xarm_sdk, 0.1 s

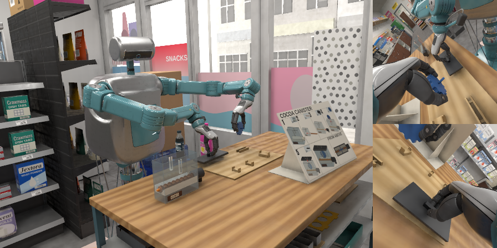R 460 91 53, 0 0 -100, 98 -21 0, 8, tips 16 36 124, 22 58 125, 4 59 125. L 544 238 154, 0 1 -100, 11 99 1, 58, tips 16 -10 124, 21 -79 126, 4 -87 125. Base. Camera 1152 -1108 493, -56 81 -21, 83 56 -5
right.set_servo_cartesian([459.9, 90.5, 53.0, 179.8, -0.1, 77.7])
right.set_gripper_position(68)
right.move_thumb(15.6, 35.7, 124.0)
right.move_index(21.6, 58.3, 124.7)
right.move_middle(3.7, 58.5, 125.2)
left.set_servo_cartesian([543.7, 237.7, 153.5, 179.6, 0.1, 173.9])
left.set_gripper_position(512)
left.move_thumb(15.7, -10.3, 124.4)
left.move_index(21.2, -79.3, 125.7)
left.move_middle(3.7, -86.9, 125.3)
base.move(0.0, 0.0, 0.0)

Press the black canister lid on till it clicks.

right.set_servo_cartesian([441.9, 87.0, 53.0, 180.0, 0.1, 77.7])
right.set_gripper_position(0)
right.move_thumb(16.6, 45.7, 120.9)
right.move_index(21.1, 52.3, 122.5)
right.move_middle(3.9, 54.9, 123.8)
left.set_servo_cartesian([552.5, 202.4, 186.5, 180.1, 0.3, 177.4])
left.set_gripper_position(381)
left.move_thumb(15.1, -22.1, 123.4)
left.move_index(20.5, -77.9, 125.5)
left.move_middle(4.7, -78.6, 124.3)
base.move(0.1, 0.1, 0.0)
